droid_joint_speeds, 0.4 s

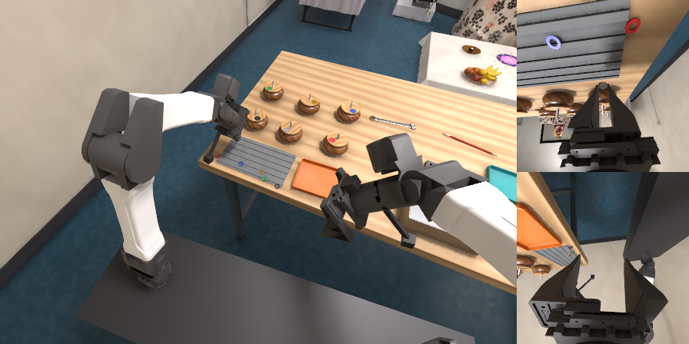R joints 33 -5 113 49 57 -34, 276 -71 981, -2 64 -77, -96 20 19, 75. L joints 4 21 103 19 88 -3, 519 264 898, 59 -8 -80, 14 99 1, 16. Camera 22 22 1495, 54 18 -83, 31 -95 0

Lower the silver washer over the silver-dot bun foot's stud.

[0.00, 0.00, 0.00, 0.00, 0.00, 0.00, 0.00, 0.35, 0.40, -0.94, 0.40, 0.08, 0.10, 0.80]
